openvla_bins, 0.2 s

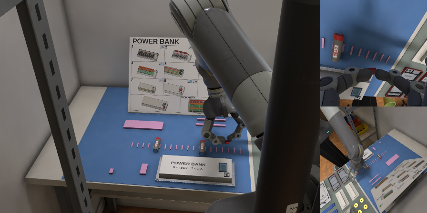R 224 115 1227, 24 88 40, 96 -27 2, 6, tips 0 -16 158, 30 111 168, 0 13 160, -30 111 167. Base. Camera 860, -5 -82 -57

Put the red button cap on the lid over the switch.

121 153 92 130 147 142 0 128 128 128 128 128 128 128 128 128 128 128 128 128 128 128
